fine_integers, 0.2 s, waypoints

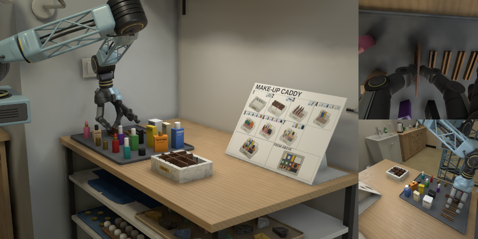R 584 218 52, 10 1 -100, 99 8 10, 0, tips 0 -12 175, 30 113 167, 0 9 177, -30 113 166. Camera -156 -1680 544, 48 85 -22, 87 -50 -1
58449,21757,5150,20783,22615,1077,0,0,-1222,17515,3034,11308,16665,0,932,17745,-3034,11331,16606

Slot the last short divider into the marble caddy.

58374,21451,7899,20592,22800,1081,0,0,-90,17028,3034,10864,16977,0,-806,16865,-3034,10535,17106
